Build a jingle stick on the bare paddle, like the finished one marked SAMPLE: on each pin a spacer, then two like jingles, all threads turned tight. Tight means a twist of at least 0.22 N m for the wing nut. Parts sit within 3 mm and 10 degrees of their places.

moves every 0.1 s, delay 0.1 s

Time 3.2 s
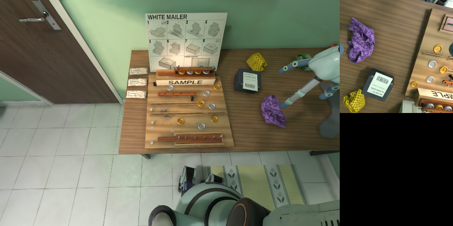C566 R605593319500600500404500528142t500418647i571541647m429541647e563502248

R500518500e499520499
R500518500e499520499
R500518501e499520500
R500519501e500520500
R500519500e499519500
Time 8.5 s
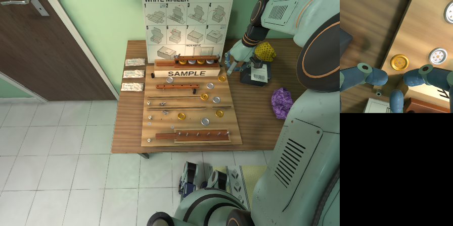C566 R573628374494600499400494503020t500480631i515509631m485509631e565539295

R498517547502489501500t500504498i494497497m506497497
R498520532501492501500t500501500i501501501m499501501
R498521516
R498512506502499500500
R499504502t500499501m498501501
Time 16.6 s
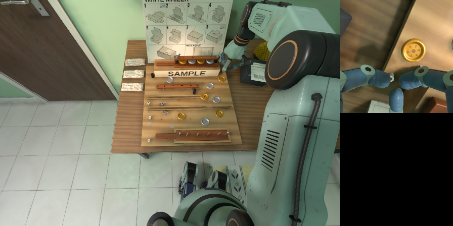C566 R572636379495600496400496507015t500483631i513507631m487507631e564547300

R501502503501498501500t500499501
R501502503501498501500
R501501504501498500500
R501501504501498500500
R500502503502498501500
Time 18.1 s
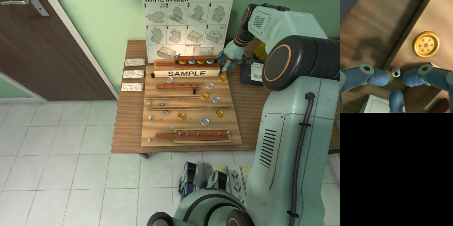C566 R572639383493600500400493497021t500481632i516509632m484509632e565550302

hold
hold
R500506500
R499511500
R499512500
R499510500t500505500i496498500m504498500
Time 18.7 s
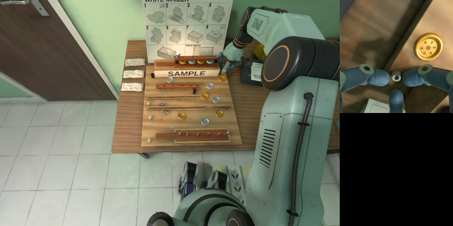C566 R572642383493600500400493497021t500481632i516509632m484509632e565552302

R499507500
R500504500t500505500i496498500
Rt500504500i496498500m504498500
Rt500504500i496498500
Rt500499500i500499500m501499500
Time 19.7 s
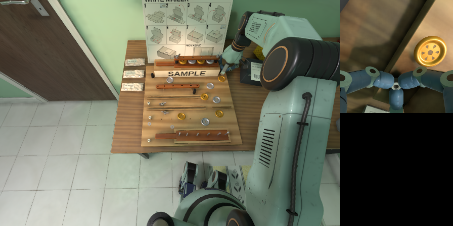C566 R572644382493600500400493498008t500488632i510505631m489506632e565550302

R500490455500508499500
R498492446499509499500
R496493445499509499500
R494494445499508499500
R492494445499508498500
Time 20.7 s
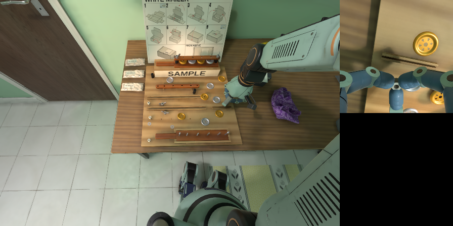C566 R566635329497600501404497528008t500488632i510506632m489506632e560512266

R480494449498509499500
R479494452499508499500
R478494454499508499500
R482495463499507500500
R487496474499505500500
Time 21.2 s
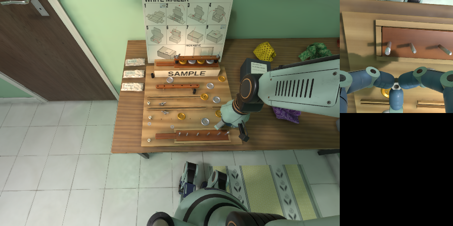C566 R555632301500600501410499544008t500488632i510506632m489506632e556503244

R492498487
hold
hold
hold
hold
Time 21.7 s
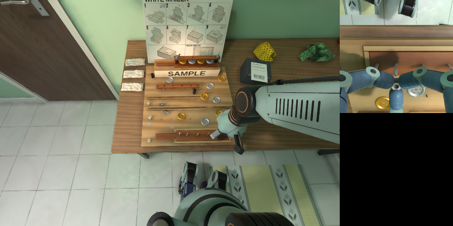C566 R552631294500600500412500548008t500488632i510506632m489506632e556501238

R500503500
R500505500
R501505500
R501505500
R500505499
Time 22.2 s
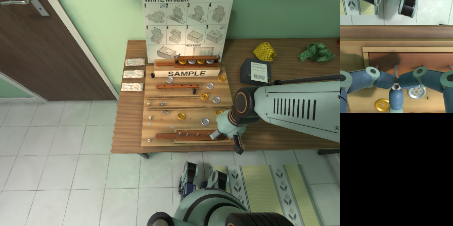C566 R552633294500600500412500548008t500488632i510506632m489506632e556502240

R500506500
R500506500
R500506500
R500505500
R500505500
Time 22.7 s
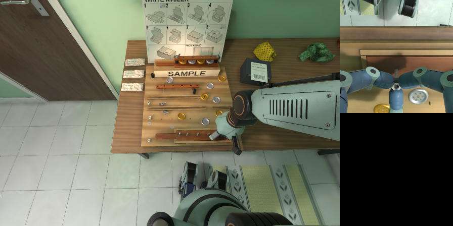C566 R552636294500600500412500548008t500488632i510506632m489506632e556503244

R500505500
R500506500
R500506500
R500505500
R500505500t500504497i496497498
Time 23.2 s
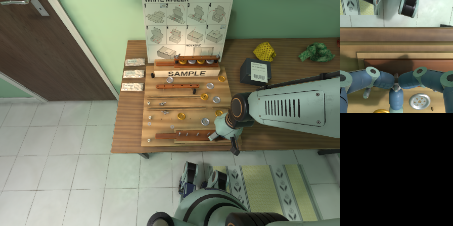C566 R552639294500600500412500548008t500488632i510506632m489506632e556504247

R500506500
R500506500
R500505500t500502499i497499499m503498499
Rt500501500i499500500m501500500
R500501500t500498500i501501500m498501500
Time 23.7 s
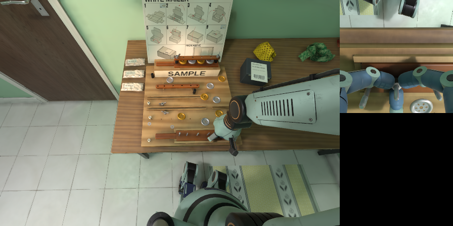C566 R552642294500600500412500548008t500488632i510506633m489506632e556504250

Rt500496500i503502499m497502499
hold
Rt500497500i502501500m498501500
Ri502501500
R500496500m499500501
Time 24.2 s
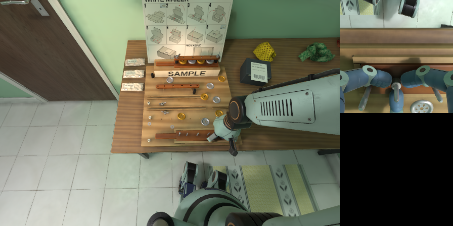C566 R552642294500600500412500548016t500484632i513508632m486508631e556504250

R500487500i501501500
R498477500t500498501i502501501m498501501
R493467499
R482466498
R466480498
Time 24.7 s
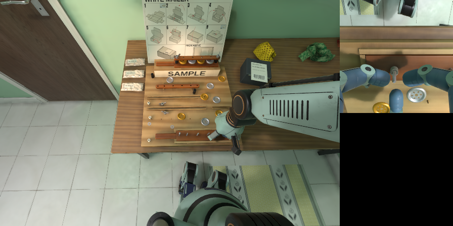C566 R551632293500600500412500548020t500482633i515509633m484509633e556502239

R454494498
R450503498499500500500
R450507497
R448508496
R448508496
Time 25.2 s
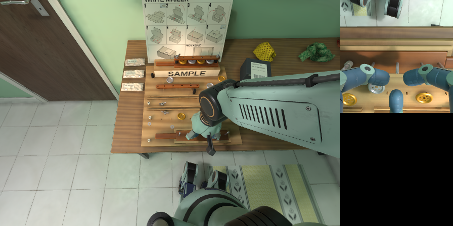C566 R524629292501600500412501548021t500482633i516509633m484509633e553502242

R449509497
R448509497
R449508497
R465506497
hold
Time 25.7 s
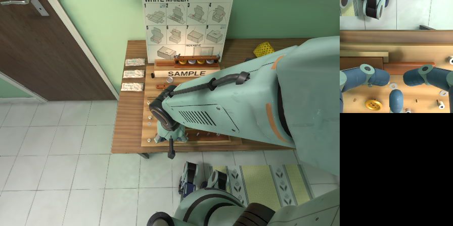C566 R499632290501600500412501548021t500482633i516509633m484509633e543505252

R498501500
hold
hold
hold
B500500501
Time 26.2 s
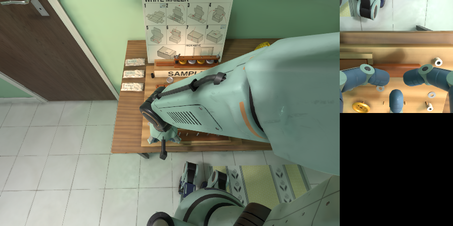C566 R496633289500600500412500548021t500482633i516509633m484509633e541506253

R502500501 B500500503
R503500502500501500500 B500500505
R503500503500502500500 B500501506
R504500503 B500501508
R505501503500502500500 B500501510
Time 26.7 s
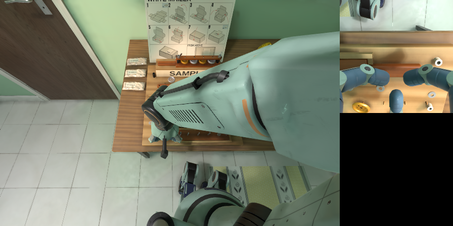C566 R497633290500600500413500549021t500482633i516509633m484509633e542506253

R506500504 B500501511
R507500505500502500500 B499501512
R508500505500503500500 B499501514
R508500505501504500500 B500501516
R509500506501504499500 B500501517
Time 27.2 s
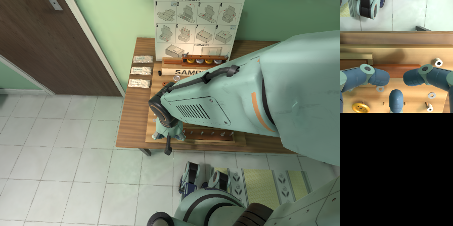C566 R501633293499600500416500554021t500482633i516509633m484509633e543506253

R510500506500503499500 B500502517
R510500506500503500500 B500502518
R511500506500504500500 B500502520
R512500506500505500500 B499502521
R512500506500505500500 B499502522
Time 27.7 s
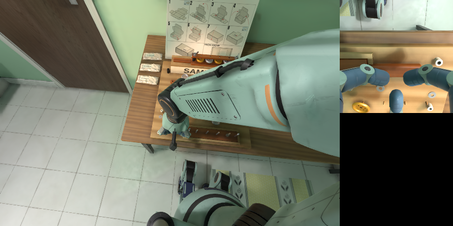C566 R506633296500600500419500559021t500482633i516509633m484509633e545506253

R512500506500504500500 B500502523
R513500507500504500500 B500502523
R514500507500505500500 B500502523
R514500506500505499500 B500502523
R514500506500505499500 B499502524
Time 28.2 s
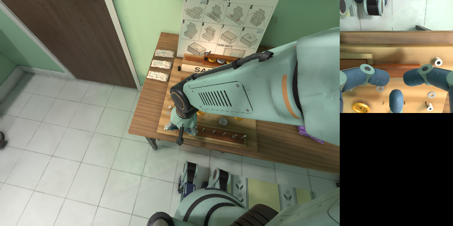C566 R514633300500600500425500566021t500482633i516509633m484509633e547506253

R514500506500505500500 B499502524
R514499505500505500500 B500502524
R514500505500504500500 B500502524
R515500505500504500500 B500502523
R514500504500505499500 B499502523
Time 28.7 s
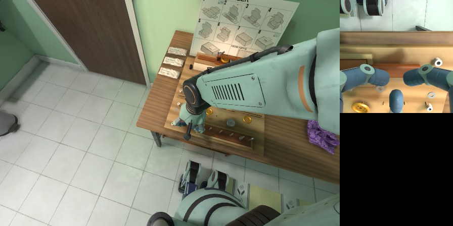C566 R521633303500600500431500573021t500482633i516509633m484509633e549505253

R514500504500505499500 B499502523
R513500504500504500500 B500502522
R513500504501504500500 B500502521
R513500503500504500500 B500502520
R512500502500504500500 B500502520
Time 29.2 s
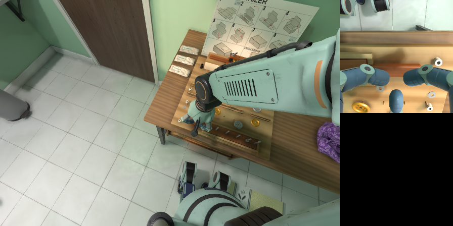C566 R530633305500600500438500579021t500482633i516509633m484509633e551505252

R511500503500504500500 B500501519
R511500502500504499500 B499501518
R511500502500503499500 B499501516
R509500501500503500500 B500502515
R508500501 B500502513
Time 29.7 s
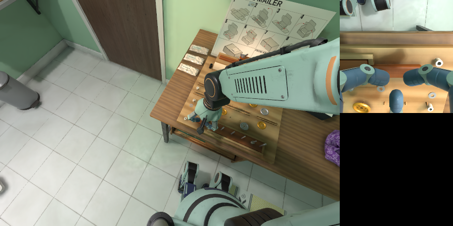C566 R536633307500600500444500583021t500482633i516509633m484509633e553505252

R508500502500502500500 B500501512
R507500501500502500500 B500500511
R506500501500502500500 B500501509
R504500501 B500501507
R503500501500501499500 B500501506
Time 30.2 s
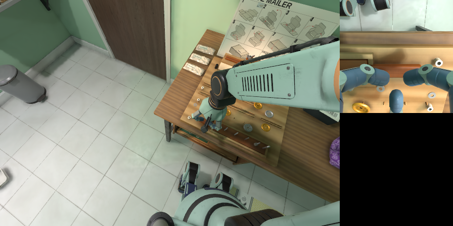C566 R539633307500600500447500585021t500482633i516509633m484509633e553505252

R503500500 B500500505
R502500500500501500500
hold
hold
R499500500
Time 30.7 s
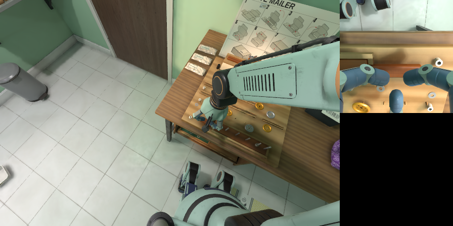C566 R540633307500600500448500585021t500482633i516509633m484509633e553505252

R494499502
R487500506
R477507511
R469514514
R470515513
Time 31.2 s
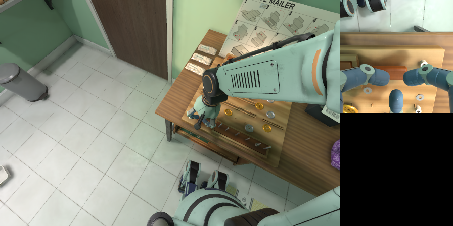C566 R530636312500600499448501585021t500482633i516509633m484509633e550508258

R476512509
R487506505
hold
hold
hold
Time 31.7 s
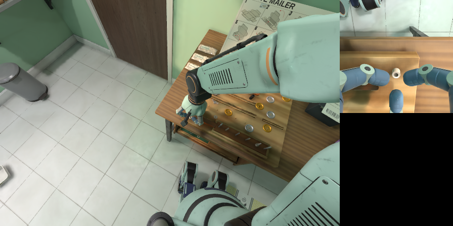C566 R524639314500600500448501585021t500482633i516509633m484509633e547510263

R500505499501500500500
R500511499
R500512500
R501511500500499501500t500506500i495497500m504498500
R501508500
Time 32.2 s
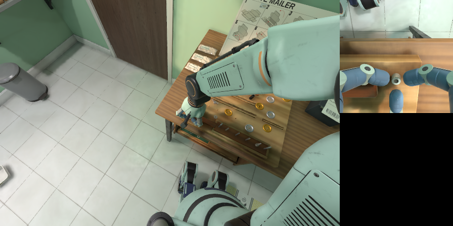C566 R524643314500600500448500585020t500482633i516509633m484509633e546511265

R500504500500500500500t500505500i495497500m505498500
Rt500505500i495497500m505497500
Rt500505500i495497500
Rt500501498i498499498m502499498
Rt500502496i495497495m505497495
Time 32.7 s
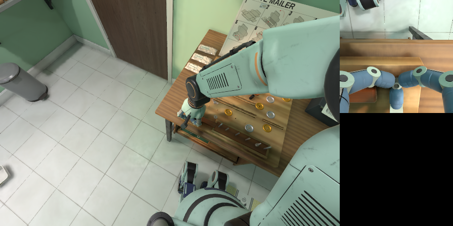C566 R524645314500600500447500585008t500489634i510506634m488507634e546512267

R500500500t500502497i496498496m504497496
R501493500m504498497
R505485498t500502499
R516480493
R527480488
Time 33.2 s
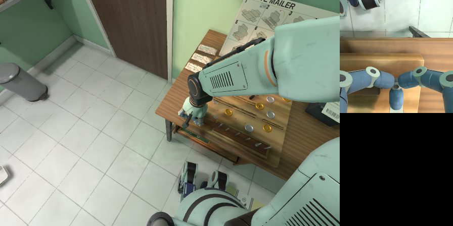C566 R528639313500600500447500585008t500488632i510505632m489506632e549509261

R535483485
R539487483
R541488483t500503498i496498497
R542488482i495497496m505497497
R540489483
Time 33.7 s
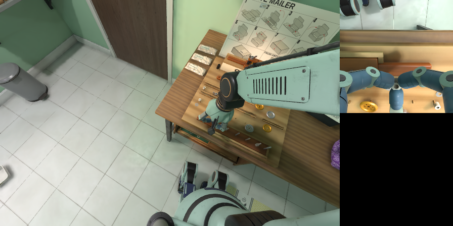C566 R547632305499600501447499585008t500488632i510505632m489506632e555504249

R536492485i495498497
R527500489
R517508493
R508508497i496498498m504498498
Rt500502499i497499498m503498498
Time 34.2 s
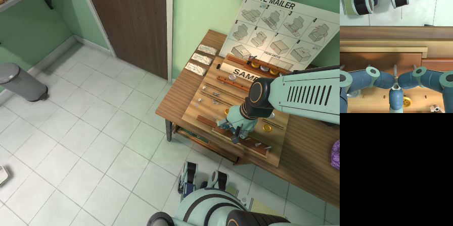C566 R561632298499600500447499585008t500488632i510505632m489506632e556502242

hold
hold
R500500500501500499500i497498498
R500501500507500498500
R500503500514500497500
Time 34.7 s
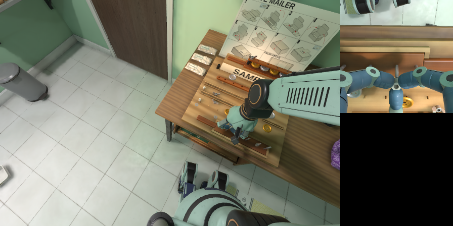C566 R562632298501600502447499585008t500488632i510506632m489506632e557502242

R500503499515500496500
R499502500512500497500
hold
R500501501502500500500
hold
